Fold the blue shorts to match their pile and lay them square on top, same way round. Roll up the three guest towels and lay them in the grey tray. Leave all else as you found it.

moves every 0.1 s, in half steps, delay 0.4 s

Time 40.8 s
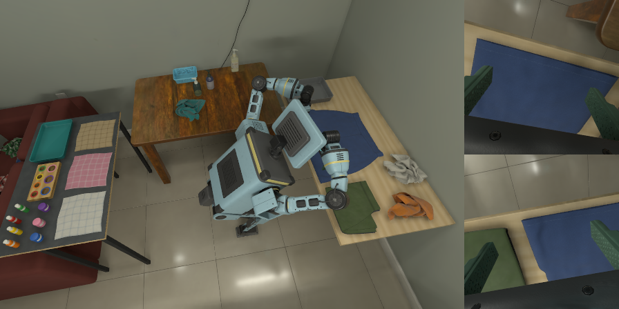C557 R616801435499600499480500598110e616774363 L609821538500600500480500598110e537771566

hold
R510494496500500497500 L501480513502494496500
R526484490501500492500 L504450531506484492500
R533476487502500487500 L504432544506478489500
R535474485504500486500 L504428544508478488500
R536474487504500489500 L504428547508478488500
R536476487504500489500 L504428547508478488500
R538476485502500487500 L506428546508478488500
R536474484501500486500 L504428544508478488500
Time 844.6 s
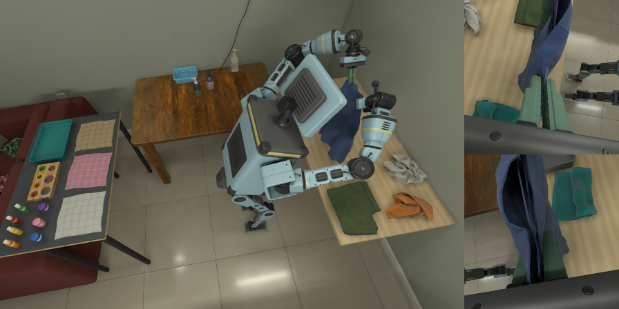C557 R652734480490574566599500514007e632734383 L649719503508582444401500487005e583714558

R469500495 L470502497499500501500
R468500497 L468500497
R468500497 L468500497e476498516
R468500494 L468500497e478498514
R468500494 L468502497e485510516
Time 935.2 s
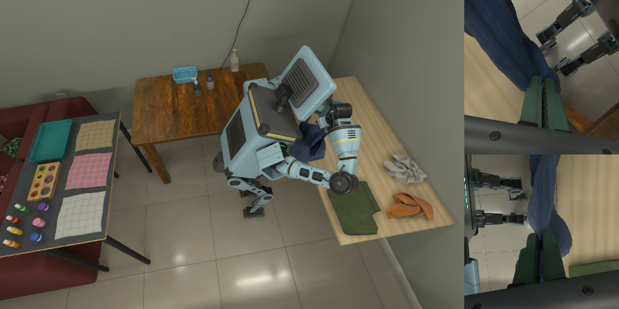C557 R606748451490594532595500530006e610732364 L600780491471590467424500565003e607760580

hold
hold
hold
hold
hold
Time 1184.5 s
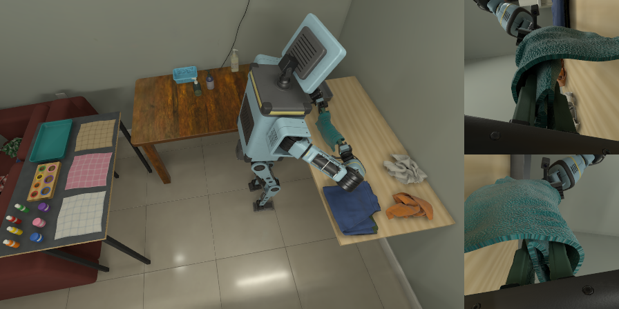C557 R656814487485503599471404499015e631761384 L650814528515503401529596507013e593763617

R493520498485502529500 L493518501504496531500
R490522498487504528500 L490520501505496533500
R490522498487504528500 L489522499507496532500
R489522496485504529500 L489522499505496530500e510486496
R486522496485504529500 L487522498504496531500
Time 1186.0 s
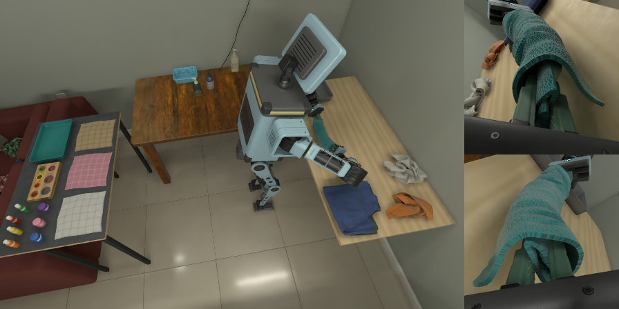C557 R648831485485528595543415532015e635756387 L642831527515528405450585517012e598757615

R480520496483502505500 L482520497516498510500
R482518497481502503500 L482518497517498507500
R483516499481502503500 L482516497517498507500
R485514498483502502500 L485514498514498507500
R490508498 L492508499510500505500
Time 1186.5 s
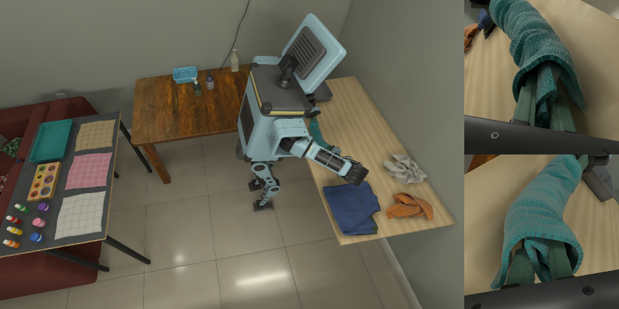C557 R641838484486544589549425545015e636753388 L635838526514544411440575528012e599753615

R496502498496500501500
hold
hold
hold
hold
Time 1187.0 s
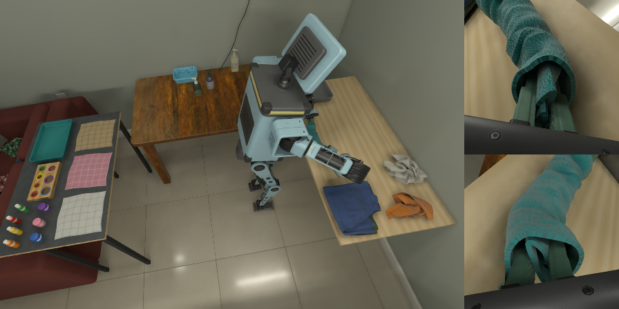C557 R638841483487554583550432553015e636751389 L632841526513554417437569535012e601752614

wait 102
L500500500500500500510
L500500500500500500506
hold
L500500500501500501500
hold
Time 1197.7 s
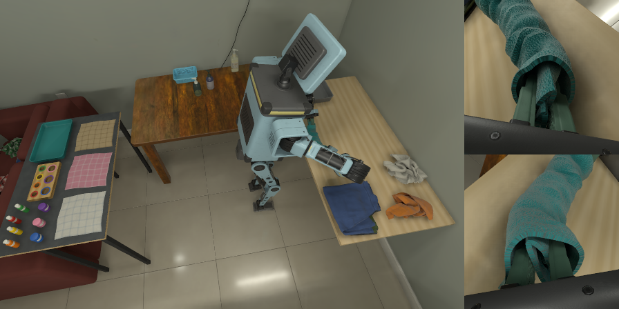C557 R638841483487555583551432553015e637751389 L632841526513554417437569535023e601752614

hold
L499498501
L498496507
L498494513
L498492515
L499490517
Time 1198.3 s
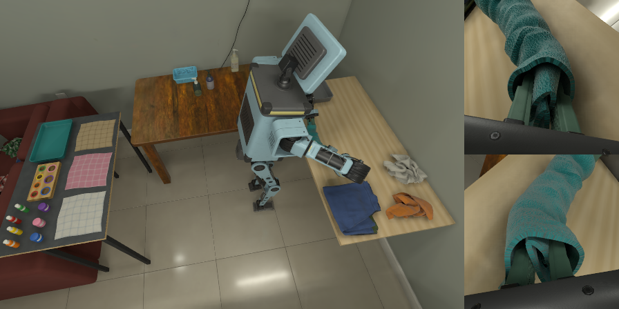C557 R638841483487555583551432553015e637751389 L632841526512555417436568536019e601751614

R501502499 L496490520
L496490522
L496490525500502494500
L497490527501506492500
L497488527502506490500
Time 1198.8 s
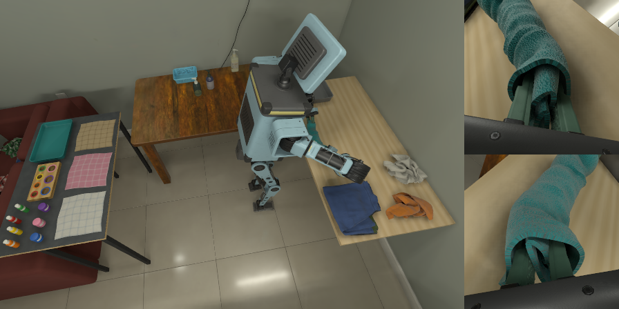C557 R638841484487554583551432553015e637751389 L631839529512555417436568535020e599748616

L497488524502506490500
L496490522502506493500
L497490521502506493500
L497490518502506493500
L498492515502504493500
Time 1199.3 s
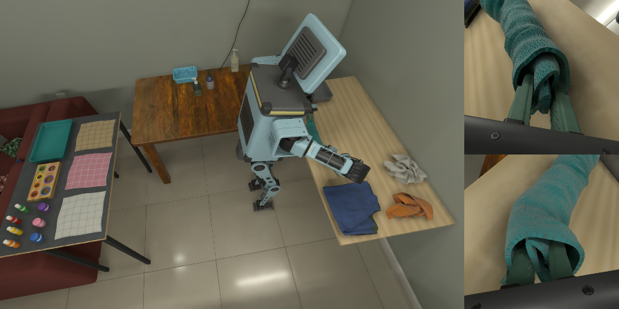C557 R638841484487554583551432553015e637751389 L630836534513554417441572537019e596745619

L498494513500504494500
L499494511
L500496506500502497500
hold
L499502499500500500500
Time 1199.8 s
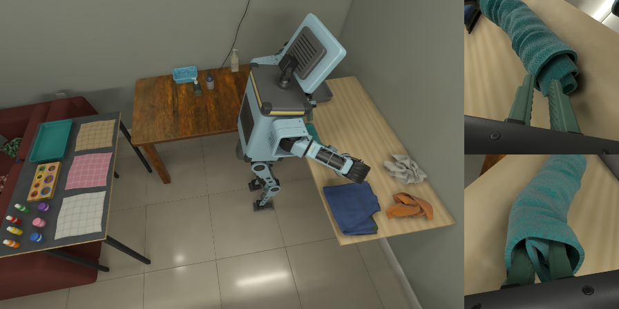C557 R638841483487555583551432553015e637751389 L629834540513555417448575541018e593742621

hold
L500496500503506492503
L500486500507516475500
L500478500511526461504
L500476500513532454500
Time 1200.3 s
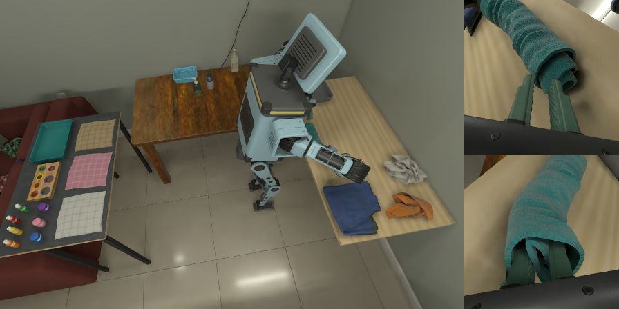C557 R638841483487555583551432553015e637751389 L629833541513554417450576542018e592741622

L499476499514536453503
L500476497516538451500e490480506
L500476497517540450504e490482506
L499476499517542447500e491480505
L499476499519546446504e494478502
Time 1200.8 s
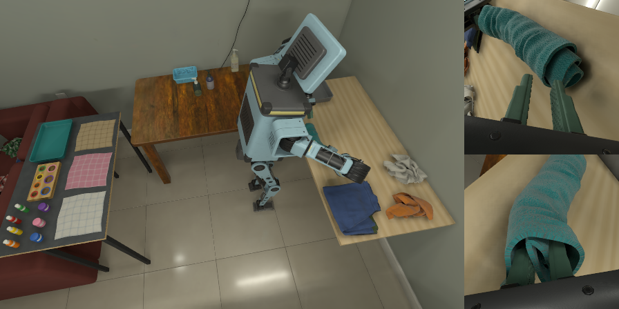C557 R638841483487555583550432553015e637751389 L629829541513557419480581554023e590738623

L500478497519548446500e497478500
L500482494520552445505e502478496
L499486493522554446500e509478492
L501484489523558445505e515474487
L501486483525560446500e522472480
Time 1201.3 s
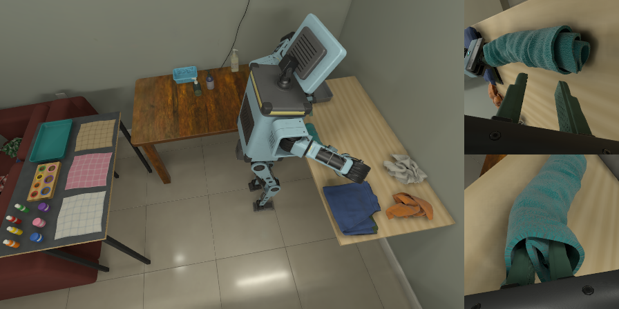C557 R638841483487555583551432553015e637751389 L629823541512564424542566563034e588732624

L503482476526564448506e528464475
L500486473527568449500e538462464
L502488472527568449506e538468461
L502486466526572451500e528490475
L502492466527574455506e522524489
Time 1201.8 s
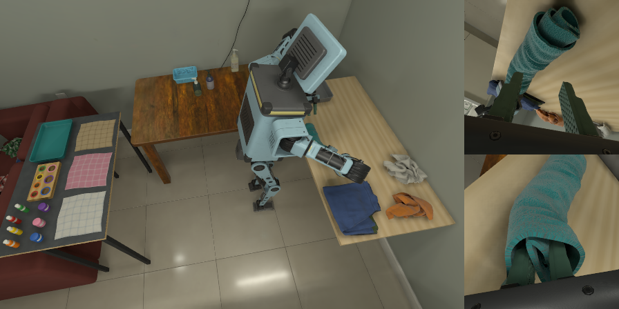C557 R638841484487555583550432553015e637751389 L629818538510574433593517534044e591725622

L505492466527576458500e520544493
L506492468525576459505e522550489
L505498469525578462500e531530475
L502500469525582465506e542498457
L503502468523586466500e546478443
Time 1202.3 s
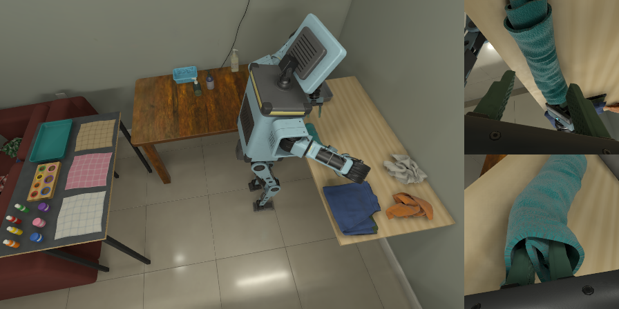C557 R638841483487555583551432553015e637751389 L629815529507585448589471465062e599722614

L503508468523592469506e548476436
L505510469524594473500e545478431
L503516470524596476506e543484428
L505516469521594479500e537488430
L500520470519588483504e534494433
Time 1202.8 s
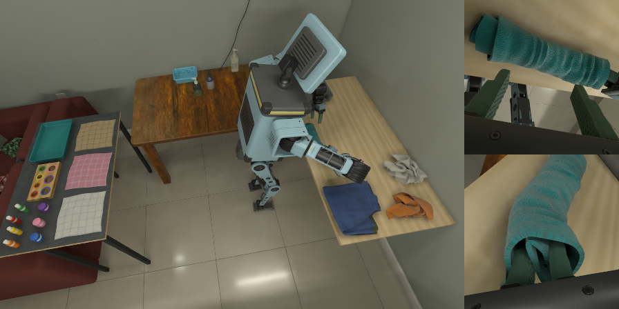C557 R638841483487555583551432553015e637751389 L630814520505593464524464410073e609726605

L502520472518584487500e528498435
L503522476516574491503e523504442
L503522479513564494500e519506449
L501524483510552496500
L501520486509540498500
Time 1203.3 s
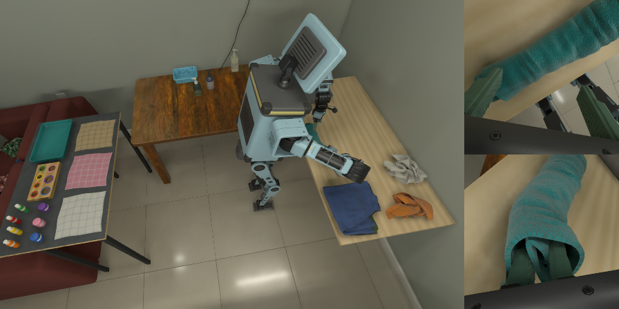C557 R638841483487555583551432553015e637751389 L631818512502598482438487423089e620722586

L501524489507530499500
L501528492506524498500
L500530494504518499500
L499530496503512500500
L499524496503508500500
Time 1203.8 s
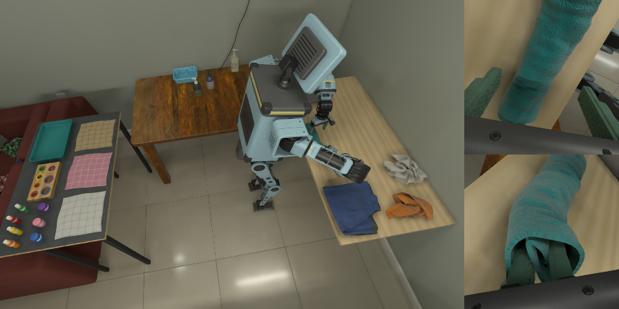C557 R638841483487555583550432553015e637751389 L632824506501600493405498468092e625724573

hold
L500502500500502500500
hold
hold
L500508500
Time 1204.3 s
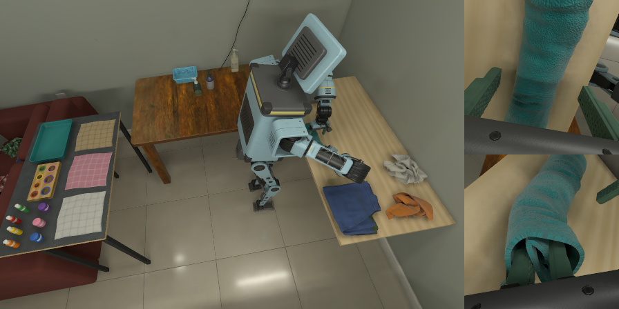C557 R638841483487555583551432553015e637751389 L631832504500600497401500484092e627730567

L500516500
L500522500
L500524500
L500526500
L500528500e501528501
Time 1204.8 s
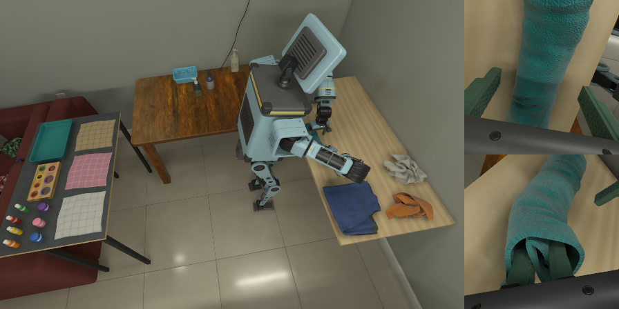C557 R638841483487555583550432553015e637751389 L631833505500600497401500485092e628730567

L501528501e498538510
L501528501e498534507
L500526500
L497526500
L500520500
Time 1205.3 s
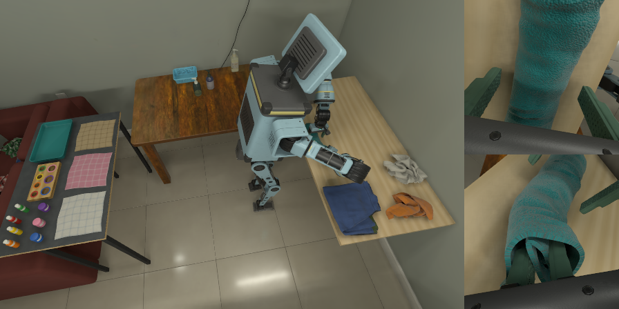C557 R638841483487555583551432553015e637751389 L631840505500600497401499485092e628736566

L500518500e498524507
L500512500499500499500
hold
hold
hold
